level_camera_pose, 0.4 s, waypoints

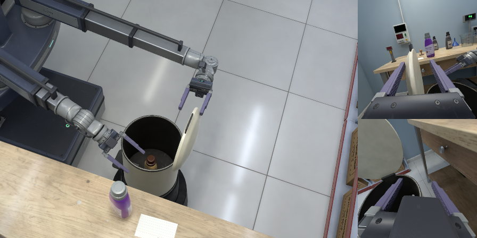R -50 1535 653, 76 48 -43, -61 33 -72, 80. L 151 1383 796, -33 -15 -93, -94 12 32, 67. Camera 2340, 7 88 48, 100 -8 0
R487884413576548457439533428080 L538846449467485407406512532067

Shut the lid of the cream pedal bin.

R476879405577541450436556448080 L522850451465492407414542528057
